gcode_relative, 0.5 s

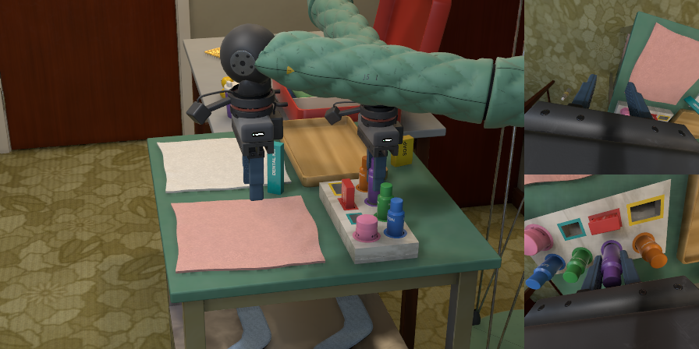R 560 212 78, 0 0 -100, 0 -100 0, 29. L 835 454 213, 0 0 -100, 0 -100 0, 50. Camera 1027 1651 805, -15 -89 -43, -98 17 -1

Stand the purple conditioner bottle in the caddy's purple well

T1 G91 G1 X-0.1 Y0.3 Z-21.8 A0.0 B0.0 C0.0 S23.1
T2 G91 G1 X0.0 Y-0.1 Z0.0
